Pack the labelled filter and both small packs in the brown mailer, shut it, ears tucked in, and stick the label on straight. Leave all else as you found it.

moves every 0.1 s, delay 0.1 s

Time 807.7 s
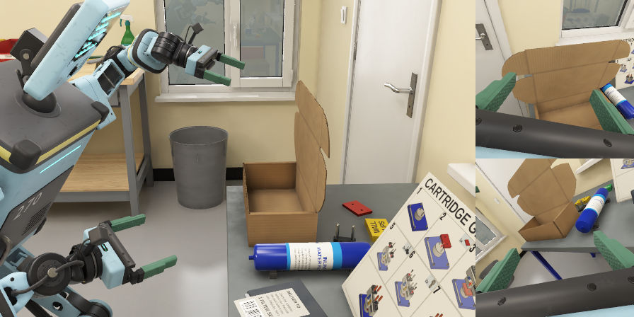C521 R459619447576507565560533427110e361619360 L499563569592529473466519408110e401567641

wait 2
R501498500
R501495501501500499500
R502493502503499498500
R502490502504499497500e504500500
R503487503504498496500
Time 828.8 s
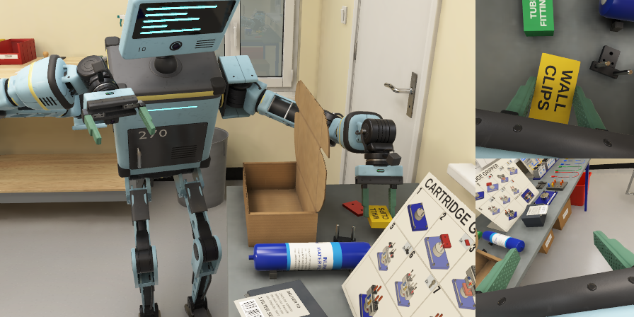C521 R439580489547546424415500447110e338573536 L587642511498590457401503510053e572614607

L487463515497510495500
L488465515498509495500
L490473511498507496500
L493482507499505497500
L497491504
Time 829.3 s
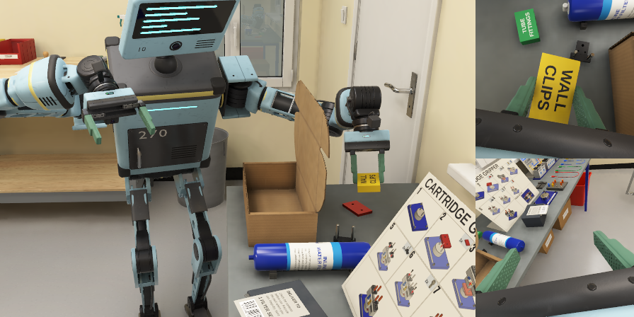C521 R438580489547546424415500447110e338573536 L581622518500588452404514525053e577609614

hold
hold
hold
B500500501
B500498506
B499494516
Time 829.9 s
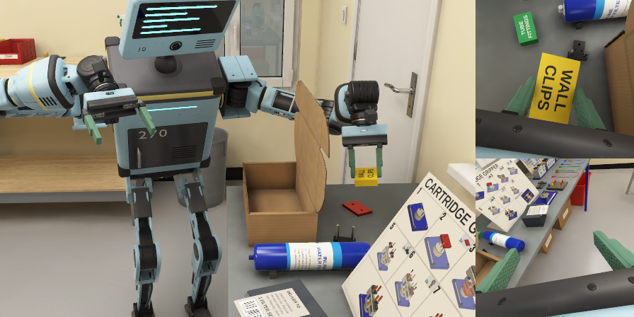C521 R439580489547546424415500447110e338573536 L580620520500588452405515527053e577608614

B497489528
B496485540
B496482550
B496478559
B496476565
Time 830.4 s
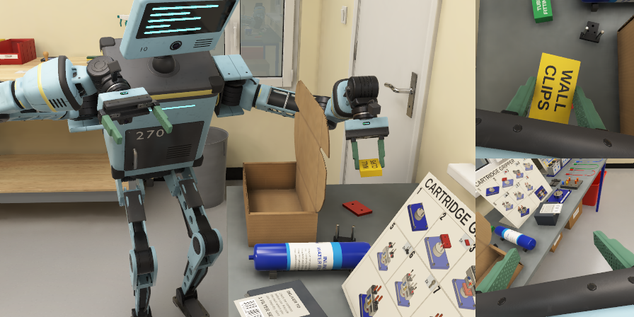C521 R453580491557546432423500436110e349572521 L589620541507588453402515513053e571608637

B496474571
B495472575
B495472576
B495473575
B495473575
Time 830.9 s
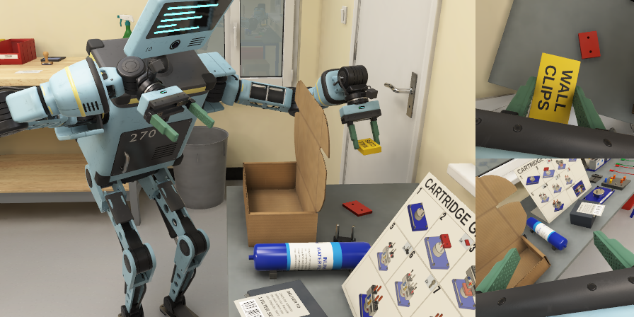C521 R477580498572546448442500419110e367572503 L597620580518588456402515489053e557608667

B495474571
B496476566
B496478558
B497482549
B497486539
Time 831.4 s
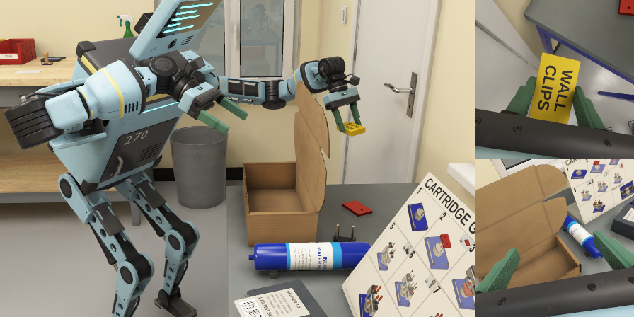C521 R500580512583546469465500406110e392572488 L594620622529588462408515464053e534608695

B498490529
B498494517
hold
hold
hold
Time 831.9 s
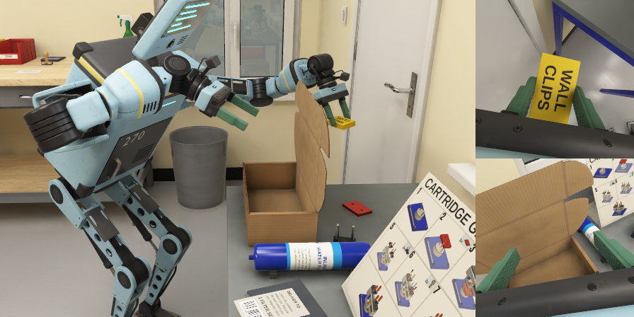C521 R507580518586546477474500404110e402572484 L590620637533588465412515455053e523608704

hold
hold
R494506495501501502476 L490500496
R488513490502503504500 L479501491500501499500
R481519484502504507500 L467501486501502498500
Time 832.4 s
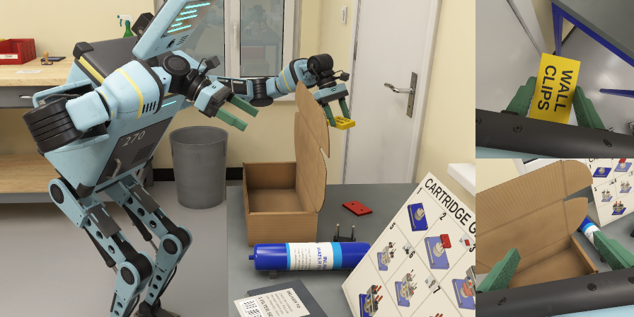C521 R506582517584548476472500404095e399574484 L588620636533588465412515455053e523608706

R476525479503505509500 L459500482501503499500
R473529476504506510500 L455499480501503499500
R472531476504507510500e475507496 L453498479500503499500
R473528477503506510500 L452497479500503499500
R475525479503505509500 L453495479501503499500
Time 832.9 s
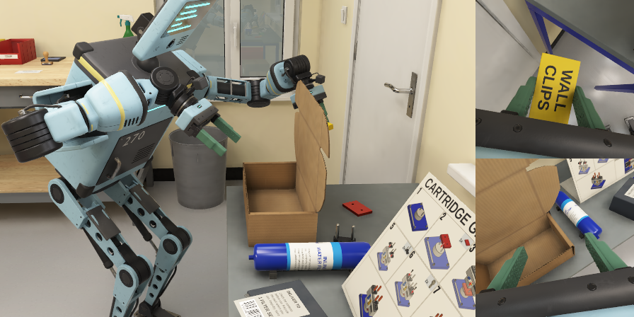C521 R492596505572563471462501407086e387578481 L564620626534587464410519460053e521611708

R480521483503504508500 L453492478501502499500
R486515488502503506500 L454489478501502499500
R493507494501502503500 L456487477500503499500e510487482
R498502499 L458484475500503499500e513474482
L462482471500503499500e514466475
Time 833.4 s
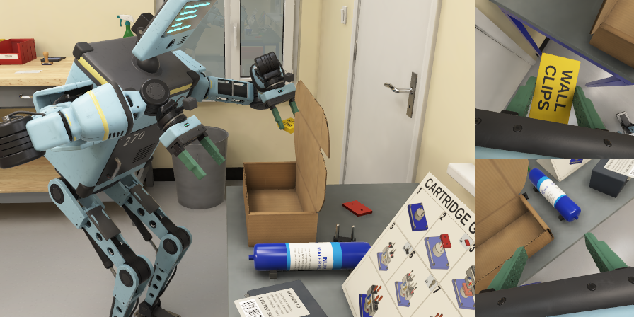C521 R484604498564571470457500410086e382580481 L539614614535586463409522464053e526605699

R500500500 L466482466501503498500e515467467
L476486460501503498500e512469459
L485493454501504498500e509477456
L496502451500505497500e505489457
L502511450500505496500
